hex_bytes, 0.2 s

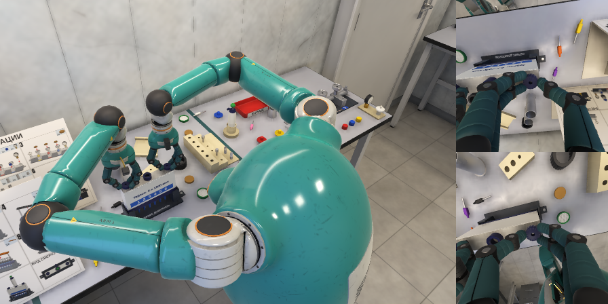R -162 753 755, 0 100 0, 90 0 44, 16, tips 0 -18 145, 12 16 147, -12 15 146. L -275 753 671, -1 100 0, -89 -1 -45, 16, tips 0 17 146, 12 -17 147, -12 -16 146. Base. Camera 924, 3 67 74, 100 -4 0

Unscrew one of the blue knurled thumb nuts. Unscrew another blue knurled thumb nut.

80D8087FC80E814B81D5B8007DB8058008248038008298037F38077FF7E9808B8BD628008278068007D78048007DC802800800800
